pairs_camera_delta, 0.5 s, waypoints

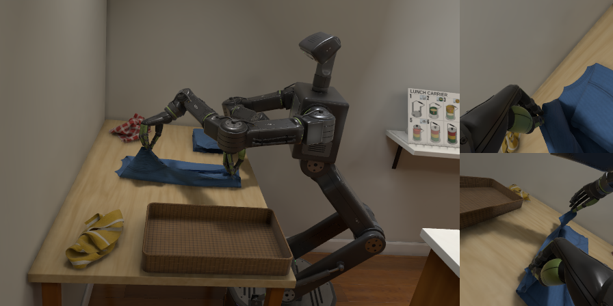R 13 72 1564, -9 99 14, -93 -4 -37, 0, tips 13 45 122, 22 49 125, 2 49 126, -12 47 122, -28 49 109. L -301 -28 1500, -21 97 9, 96 19 19, 0, tips 16 -37 125, 22 -50 126, 4 -48 125, -12 -47 122, -28 -49 109. Base. Camera 722, 13 -92 -38

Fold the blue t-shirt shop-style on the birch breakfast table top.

R: position x=+0 y=-9 z=+23 rotation rx=-6.5 ry=-1.7 rz=-1.2 thumb thumb_x=+5 thumb_y=+24 thumb_z=-13 index index_x=-3 index_y=-17 index_z=-8 middle middle_x=+3 middle_y=-9 middle_z=-5 ring ring_x=+0 ring_y=+0 ring_z=+0 little little_x=+0 little_y=+0 little_z=+0 | L: position x=-1 y=-17 z=+69 rotation rx=-10.3 ry=+9.5 rz=+1.8 thumb thumb_x=+4 thumb_y=-35 thumb_z=-17 index index_x=-3 index_y=+20 index_z=-9 middle middle_x=+0 middle_y=+7 middle_z=-4 ring ring_x=+0 ring_y=+0 ring_z=+0 little little_x=+0 little_y=+0 little_z=+0 | base forward=+0 left=+0 turn_left=+0.0
